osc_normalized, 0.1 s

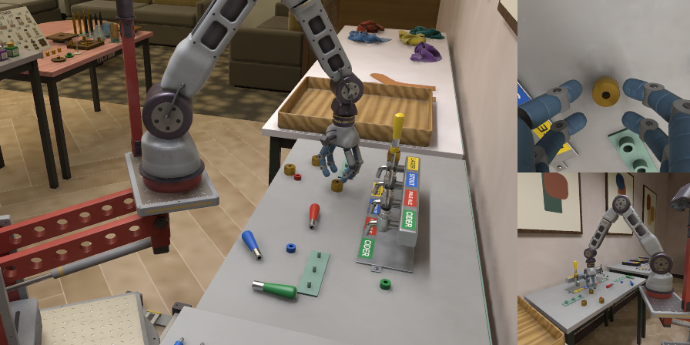R 765 -95 55, 1 0 -100, -49 87 -1, 38, tips 18 -27 147, 18 26 147, -18 26 147, -18 -26 147. Base. Camera 129 -1254 700, 29 85 -45, 95 -31 2

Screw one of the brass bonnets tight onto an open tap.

[0.001, 0.005, -0.050, 0.000, 0.000, 0.000, 0.55, 0.000, 0.008, 0.000, 0.000, 0.000, 0.000, 0.000, 0.000, 0.000, 0.000, 0.000, 0.000, 0.000, 0.000, 0.000]
